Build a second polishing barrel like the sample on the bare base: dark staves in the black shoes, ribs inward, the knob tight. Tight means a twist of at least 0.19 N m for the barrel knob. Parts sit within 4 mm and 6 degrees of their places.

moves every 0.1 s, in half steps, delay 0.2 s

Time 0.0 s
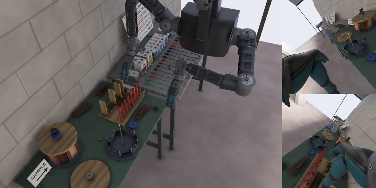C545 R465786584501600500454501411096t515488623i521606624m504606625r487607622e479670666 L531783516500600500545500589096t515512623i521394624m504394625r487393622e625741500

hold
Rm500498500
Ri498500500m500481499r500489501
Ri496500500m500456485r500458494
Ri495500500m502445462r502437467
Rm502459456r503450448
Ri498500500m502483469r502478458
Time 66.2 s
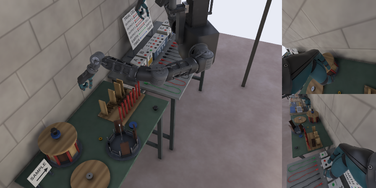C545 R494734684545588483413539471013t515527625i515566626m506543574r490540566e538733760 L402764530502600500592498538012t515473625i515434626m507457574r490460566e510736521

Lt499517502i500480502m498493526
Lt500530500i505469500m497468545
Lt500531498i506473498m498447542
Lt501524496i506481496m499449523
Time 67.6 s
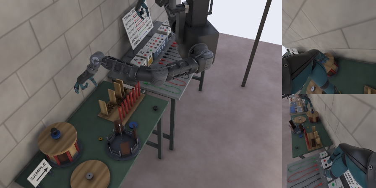C545 R494734684545588483413539471013t515527625i515566626m506543574r490540566e538733760 L402764530502600500592498538096t515510623i524395625m506395625r490460566e510736521

L567548531500542500500t499487500i500511500m500512500
L580572537500558500500t499484500i500511500m500512500
L587578540502568500500t500486500i500511500m500512500e570556425
L586578538502574500500t500490500i500512500m500512500e566550438
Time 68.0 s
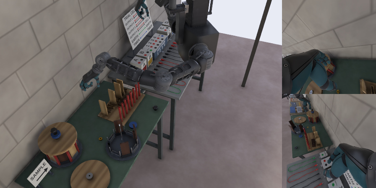C545 R494734684545588483413539471013t515527625i515566626m506543574r490540566e538733760 L411767534502600499598499521063t515491624i524413626m506412625r490460566e517741511

L582578539502574500500t500498500i500512500m500512500e562544451
L580576539502576500500t500498500i500506500m500505500
L582578539502576500500t500497500i500505500m500505500
L585582540502574500500t500497499i500502499m500501499
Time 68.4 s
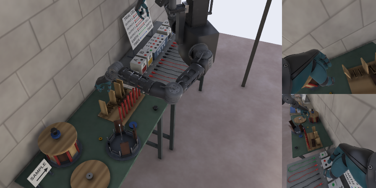C545 R494734684545588483413539471013t515527625i515566626m506543574r490540566e538733760 L426781541501600498598499478036t515477625i524425626m506425625r490460566e530752498

L587586540502568500500t501493498i500505499m500504499r500500498
L578586537502556500500t500498500i500502500m500501500r501500500
L565582529502540500500t500495500i500503500m500503500r500500499
L539566519502524498500t500493499i499503499m500504499r500500497
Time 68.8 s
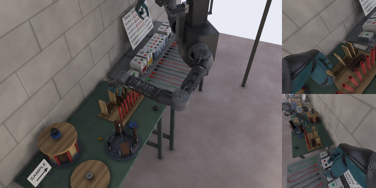C545 R494734684545588483413539471013t515527625i515566626m506543574r490540566e538733760 L445799550500600498570499429026t515473624i524433625m506431625r490460566e539760493

L518550510t500503500i500499500m500500501r500500501
L502526502t500505501
L500510500500500500500m500498501
hold
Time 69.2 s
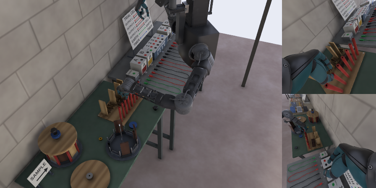C545 R494734684545588483413539471013t515527625i515566626m506543574r490540566e538733760 L454813554500600499555499416017t515468623i523436624m506435624r490460564e544766492

L500500500
L500502500
L500518498
L500532498
L500534500e500506502
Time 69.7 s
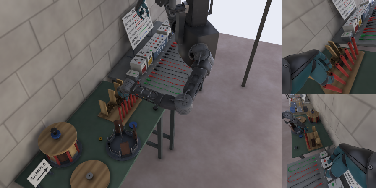C545 R494734684545588483413539471013t515527625i515566626m506543574r490540566e538733760 L454814554500600499554499416025t515473625i524433625m506433626r490460566e544767492

L500524502
L500514500
hold
hold
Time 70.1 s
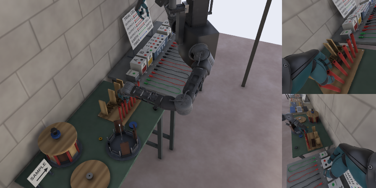C545 R494734684545588483413539471013t515527625i515566626m506543574r490540566e538733760 L454820554500600499554499416025t515474625i524433625m506433626r490460566e544768493

hold
Lt500495500i499502500m499502500
Lt501489498i499505499m499505499
hold
Lt501490497i499505498m499505498
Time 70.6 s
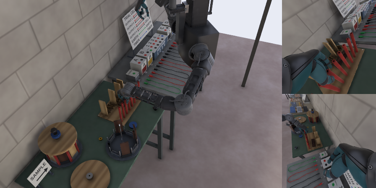C545 R494734684545588483413539471013t515527625i515566626m506543574r490540566e538733760 L454821554500600499554499416025t515473625i524433625m506433626r490460566e544769493

Lt501491497i499505498m499505498
Lt501490497i499505498
Lt500490497m499505498
Lt500490496i500505498
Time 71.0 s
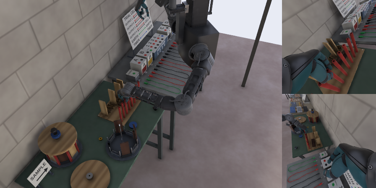C545 R494734684545588483413539471013t515527625i515566626m506543574r490540566e538733760 L454821554500600499554499416009t516462622i522439623m505438624r490460566e544769493

Lt499492496
Lt499493497m500504499
Li499502499m501504498
hold
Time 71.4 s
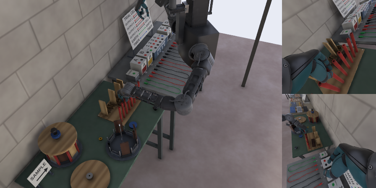C545 R494734684545588483413539471013t515527625i515566626m506543574r490540566e538733760 L454821554500600499554499416004t517459621i522442622m503438624r490460566e544769493

L500496500
L500474500
L500448498
L501426496500502500500
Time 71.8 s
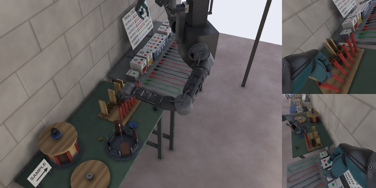C545 R494734684545588483413539471013t515527625i515566626m506543574r490540566e538733760 L454821554500600499554499416004t517459621i522442622m503438624r490460566e544768493

L510420488500504500500
L531430465500512500500
L552448438500520500500
L558460411500530498500e556470468
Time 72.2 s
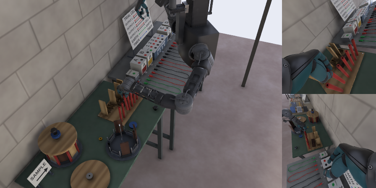C545 R494734684545588483413539471013t515527625i515566626m506543574r490540566e538733760 L455807553500600499553500415004t517459621i522442622m503438624r490460566e544764491

L545464394500538498500
L514464385500542500500
L485466385500544500500
L454470395500538498500
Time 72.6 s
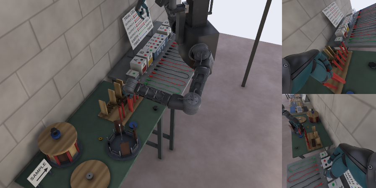C545 R494734684545588483413539471013t515527625i515566626m506543574r490540566e538733760 L465798537500600499536499407004t517459621i522442622m503438624r490460566e554759485

L439480414500532498500
L447504441500522498500
L465528465498512500500
L483536482498504500500
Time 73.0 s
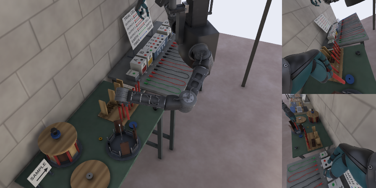C545 R494734684545588483413539471013t515527625i515566626m506543574r490540566e538733760 L458792516500600500511500401004t517459621i522442622m503438624r490460566e544757489

L493528495
L498514500
L500506500
hold
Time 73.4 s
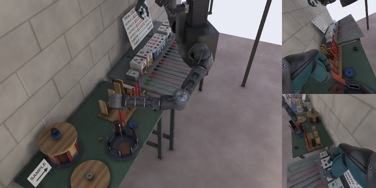C545 R494734684545588483413539471013t515527625i515566626m506543574r490540566e538733760 L454797511500600500505500400004t517459621i522442622m503438624r490460566e538758493

hold
hold
L498502500500500502500
L498504498503500504500
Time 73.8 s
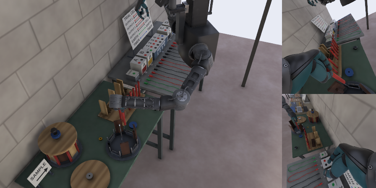C545 R494734684545588483413539471013t515527625i515566626m506543574r490540566e538733760 L454798511500600500505500400004t517459621i522442622m503438624r490460566e538758493

L499506494505500503500
L499506494507500505500
L497506496
L499506496505500503500
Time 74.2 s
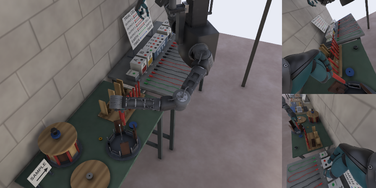C545 R494734684545588483413539471013t515527625i515566626m506543574r490540566e538733760 L454798511499600501505501400004t517459621i522442622m503438624r490460566e539759493

L500508498
L500510498
L500510500
L500512500
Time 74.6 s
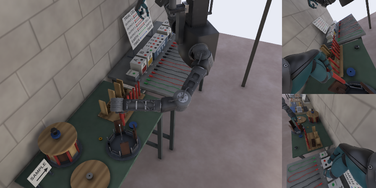C545 R494734684545588483413539471013t515527625i515566626m506543574r490540566e538733760 L453800510496600504505505400004t517459621i522442622m503438624r490460566e540760492

L500514500e502496498
L500514500e502500500
hold
L500504500
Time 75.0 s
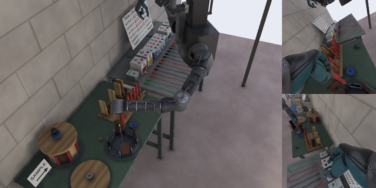C545 R494734684545588483413539471013t515527625i515566626m506543574r490540566e538734760 L453802510496600504505505400004t517459621i522442622m503438624r490460566e540761492

hold
hold
L500510500
L500522500
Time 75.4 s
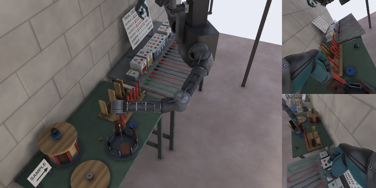C545 R494734684545588483413539471013t515527625i515566626m506543574r490540566e538733760 L453804510496600504505505400004t517459621i522442622m503438624r490460566e540761493

L500538500
L500550502
L500558502
L500560500500500502500
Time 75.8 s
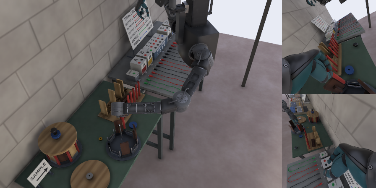C545 R494734684545588483413539471013t515527625i515566626m506543574r490540566e538733760 L453808510496600504505505400004t517459621i522442622m503438624r490460566e540762493

L500550498
L500536498
L500518500
hold
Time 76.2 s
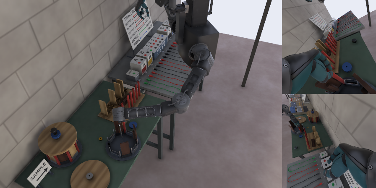C545 R494734684545588483413539471013t515527625i515566626m506543574r490540566e538733760 L453819510496600505505505400004t517459621i522442622m503438624r490460566e540767494

hold
Lt499495498m500503498
L500498500t500498500i500501500m500501500e495492497
L500478500t500501500i500499500m500499500
L501454504t500503500i500497500m500497500
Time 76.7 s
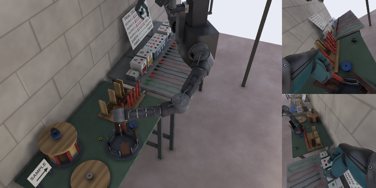C545 R494734684545588483413539471013t515527625i515566626m506543574r490540566e538733760 L453821510495600505505505400004t517459621i522442622m503438624r490460566e540768495

L501442520500496500500
L504448540500492498500
L507468576500482498500i500502500m500501500
L511484602497472496500t499505501i501500501m501500501
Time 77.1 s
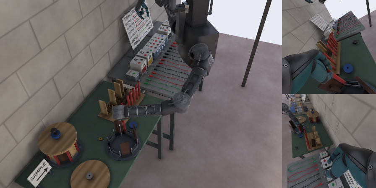C545 R494734684545588483413539471013t515527625i515566626m506543574r490540566e538734760 L453816511495600504505505400009t517461622i522440622m503435624r490460566e541765493

L513496619497464496500t499508502i501497502m502499501e528502486
L512496624497460496500t499509502i501495502m502498501e519496489
L512498626499460496500t499506502i501495502m502498501
L512498624499460496500t499504501
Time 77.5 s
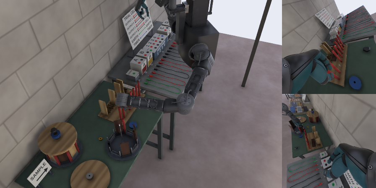C545 R494734684545588483413539471013t515527625i515566626m506543574r490540566e538733760 L455810530497600501523502403015t516466623i522439623m504435625r490460566e546765490

L510504614499468496500i501498501
L510514596500476498500
L507534562500486498500t500501500i500499500
L504550530
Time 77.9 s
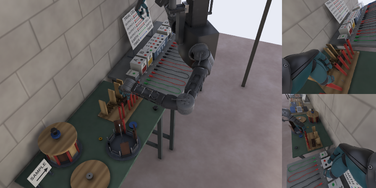C545 R494734684545588483413539471013t515527625i515566626m506543574r490540566e538733760 L457809552499600499546500411024t515473624i523434625m506433625r490460566e545765491

L501550510502498500500
L500540502
L500522500
hold
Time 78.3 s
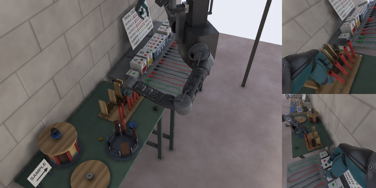C545 R494734684545588483413539471013t515527625i515566626m506543574r490540566e538733760 L458818563500600499554499416025t515473624i523433625m506433626r490460566e543769493

hold
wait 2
Lt500496500i498502500m499502500
Lt500492499i499505499m499505498
Lt501490498
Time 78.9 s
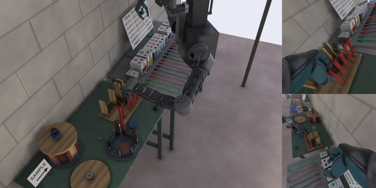C545 R494734684545588483413539471013t515527625i515566626m506543574r490540566e538733760 L458821563500600500554500416026t515473624i523433625m506433626r490460566e544770493

Lt501490498i500505499m499505498
Lt502491497i499505498m499505498
Lt501491498i499505499
Lt501490497i499505499m500505498
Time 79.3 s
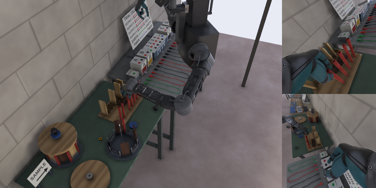C545 R494734684545588483413539471013t515527625i515566626m506543574r490540566e538733760 L458821563500600500554500416013t516465623i522438624m505437624r490460566e544770493

Lt500490496i500505498
hold
hold
hold
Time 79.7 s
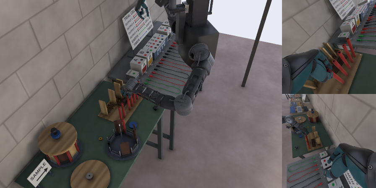C545 R494734684545588483413539471013t515527625i515566626m506543574r490540566e538733760 L458821563500600500554500416006t517461622i522439624m504440623r490460566e544770493

L500476498e495484497
L500450498
L499426496498498500500
L503422490
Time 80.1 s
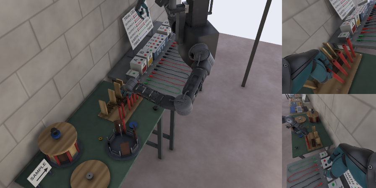C545 R494734684545588483413539471013t515527625i515566626m506543574r490540566e538733760 L458820563500600500554500416006t517460622i522439624m504440623r490460566e544769493

L506430461500492500500
L512448430502486500500
L516462401500476498500
L520470388500472498500
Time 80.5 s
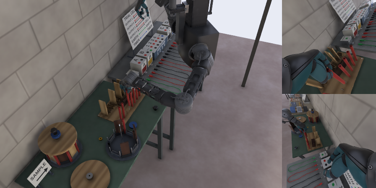C545 R494734684545588483413539471013t515527625i515566626m506543574r490540566e538733760 L459805560500600499556499417006t517460622i522439624m504440623r490460566e545763490

L519474380500466500500e578466466
L521474380500464500500e579462470
L521474380500464500500
L521474382500466500500
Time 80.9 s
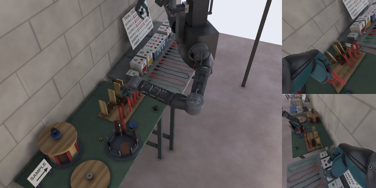C545 R494734684545588483413539471013t515527625i515566626m506543574r490540566e538733760 L462798538500600499571499429006t517460622i522439624m504440623r490460566e559758483

L518480390500472500500
L516488403500478498500
L512508430500484498500
L508526456
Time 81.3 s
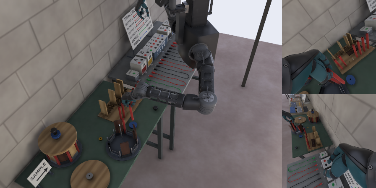C545 R494734684545588483413539471013t515527625i515566626m506543574r490540566e538733760 L467793514500600499585500448006t517460622i522439624m504440623r490460566e573752480

L503532481498498500500
L501526494
L498514500
hold
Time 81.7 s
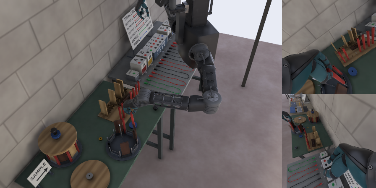C545 R494734684545588483413539471013t515527625i515566626m506543574r490540566e538733760 L469795504501600500589499454006t517460622i522439624m504440623r490460566e577751479

hold
hold
L503504495503500504500
L507506493503500508500
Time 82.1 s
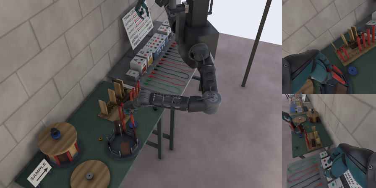C545 R494734684545588483413539471013t515527625i515566626m506543574r490540566e538733760 L469798504501600499589499454006t517460622i522439624m504440623r490460566e577752479

L509508491503500508500
L505506493503500508500
L501510496
L502512498
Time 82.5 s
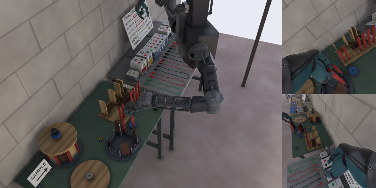C545 R494734684545588483413539471013t515527625i515566626m506543574r490540566e538733760 L470799502496600501589504454006t517460622i522439624m504440623r490460566e580751479

L500512500
L500512500
L500512500
L500514500
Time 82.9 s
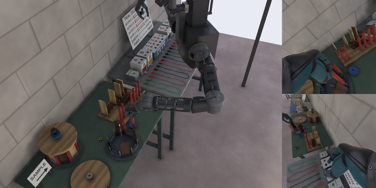C545 R494734684545588483413539471013t515527625i515566626m506543574r490540566e538733760 L470801502495600501589505454006t517460622i522439624m504440623r490460566e581751479

hold
hold
L500500500
hold
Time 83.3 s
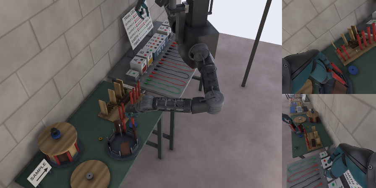C545 R494734684545588483413539471013t515527625i515566626m506543574r490540566e538733760 L470804502495600501589505454006t517460622i522439624m504440623r490460566e581751479

hold
L500508500
L500520500
L500538500
L500550500
L500558500
